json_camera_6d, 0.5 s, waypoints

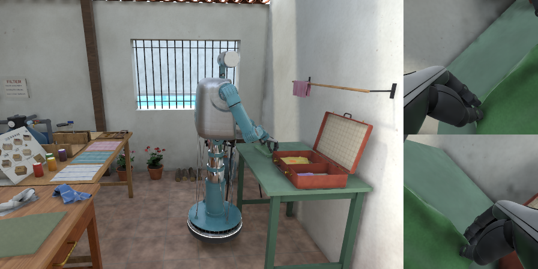R 565 130 1883, 15 94 29, 98 -19 11, 3, tips 13 35 124, 21 52 124, 5 52 126. L 535 80 2065, 14 94 30, -98 18 -11, 0, tips 16 -37 125, 22 -52 126, 4 -50 125. Base. Camera 682, 0 -96 -27
{"right": {"position": [0.565, 0.130, 1.883], "rotation": [-0.157, -0.269, 0.950, 0.976, -0.186, 0.108], "gripper": 0.003, "thumb": [0.013, 0.035, 0.124], "index": [0.021, 0.052, 0.124], "middle": [0.005, 0.052, 0.126]}, "left": {"position": [0.535, 0.080, 2.065], "rotation": [0.159, 0.278, -0.947, -0.977, 0.185, -0.109], "gripper": 0.000, "thumb": [0.016, -0.037, 0.125], "index": [0.022, -0.052, 0.126], "middle": [0.004, -0.050, 0.125]}, "base": [0.000, 0.000, 0.000]}

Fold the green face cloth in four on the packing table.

{"right": {"position": [0.567, 0.125, 1.882], "rotation": [-0.157, -0.269, 0.950, 0.958, -0.274, 0.081], "gripper": 0.000, "thumb": [0.018, 0.064, 0.112], "index": [0.020, 0.038, 0.117], "middle": [0.005, 0.041, 0.120]}, "left": {"position": [0.537, 0.074, 2.063], "rotation": [0.159, 0.278, -0.947, -0.959, 0.272, -0.081], "gripper": 0.000, "thumb": [0.018, -0.068, 0.112], "index": [0.019, -0.030, 0.116], "middle": [0.005, -0.042, 0.120]}, "base": [0.000, 0.000, 0.000]}
